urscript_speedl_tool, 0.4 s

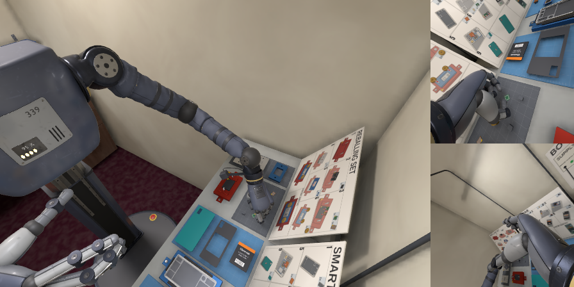R -199 269 131, 59 0 81, 80 9 -59, 96, tips 15 -12 123, 21 106 124, 4 106 125, -13 107 122, -28 104 102. L 108 721 354, 0 100 0, -30 0 95, 12, tips 18 -28 106, 17 -66 108, 6 -44 74, -10 -40 66, -21 -39 60. Camera 739, -4 70 71, 100 5 0

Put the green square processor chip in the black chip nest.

speedl(in_tool([0.000, 0.000, 0.000, 0.00, 0.00, 0.00]), a=5) # right
rq_move(0) # right
set_thumb([0.000, 0.000, 0.000]) # right
set_index([0.000, 0.000, 0.000]) # right
set_middle([0.000, 0.000, 0.000]) # right
set_ring([0.000, 0.000, 0.000]) # right
set_little([0.000, 0.000, 0.000]) # right
speedl(in_tool([0.000, 0.000, 0.000, 0.00, -0.01, 0.16]), a=5) # left
rq_move(223) # left
set_thumb([0.000, 0.000, 0.000]) # left
set_index([0.000, 0.000, 0.000]) # left
set_middle([0.000, 0.000, 0.000]) # left
set_ring([0.000, 0.000, 0.000]) # left
set_little([0.000, 0.000, 0.000]) # left
